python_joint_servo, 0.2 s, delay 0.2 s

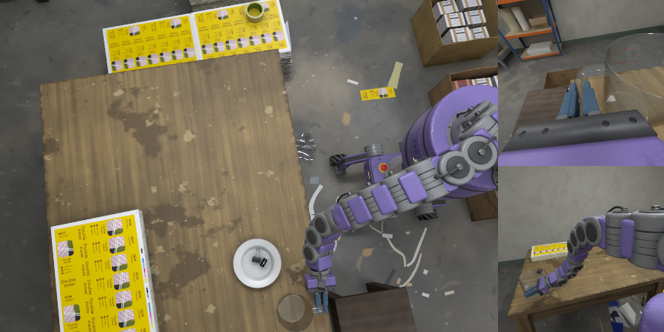R joints -34 31 9 15 95 21 27, 563 478 86, 3 92 -39, 100 -1 6, 12. Torso joints 176. Base. Camera 782 269 1561, -3 -21 -98, -99 13 0
arm.servo_j([-0.593, 0.537, 0.158, 0.260, 1.651, 0.361, 0.473])
arm.gripper.move(0.012)
torso.move(0.176)
base.move(0.000, 0.000, 0.000)

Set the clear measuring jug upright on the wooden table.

arm.servo_j([-0.593, 0.537, 0.158, 0.260, 1.650, 0.361, 0.474])
arm.gripper.move(0.036)
